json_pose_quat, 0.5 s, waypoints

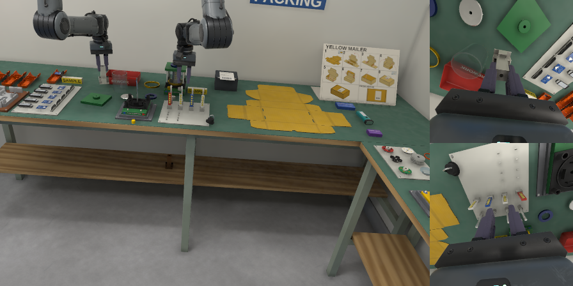R 201 -194 952, 0 0 -100, 0 100 0, 30. L 335 198 928, 0 0 -100, -36 93 0, 23. Base. Camera -1240 -282 1501, 86 -5 -51, 0 -100 9
{"right": {"position": [0.201, -0.194, 0.952], "rotation": [0.000, 0.002, -1.000, 0.000], "gripper": 0.030}, "left": {"position": [0.335, 0.198, 0.928], "rotation": [0.002, -0.182, 0.983, 0.000], "gripper": 0.023}, "base": [0.000, 0.000, 0.000]}

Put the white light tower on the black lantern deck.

{"right": {"position": [0.201, -0.193, 0.952]}, "left": {"position": [0.216, 0.086, 1.009], "rotation": [0.000, -0.049, 0.999, 0.000], "gripper": 0.000}}
